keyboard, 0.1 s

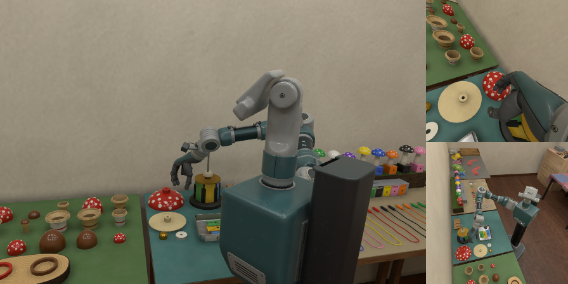R -98 518 1151, -6 99 -11, -75 3 66, 41, tips 15 18 124, 23 74 126, 6 74 125, -10 40 66, -21 39 60. Base. Camera 653, 1 29 96, 100 -5 0

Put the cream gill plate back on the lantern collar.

> a9 f16 s12 i1 e3 l1 x2
